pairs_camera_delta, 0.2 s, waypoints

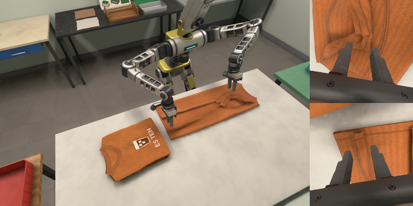R 91 118 987, 15 82 56, -34 -49 80, 32. L 524 -103 1118, 16 82 55, -34 -48 81, 32. Base. Camera 912, -4 -63 -78

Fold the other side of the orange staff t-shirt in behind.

R: position x=+4 y=+3 z=-4 rotation rx=+5.4 ry=-1.7 rz=+1.1 | L: position x=+1 y=+1 z=-5 rotation rx=+5.5 ry=-1.9 rz=+1.3 | base forward=+0 left=+0 turn_left=+0.0
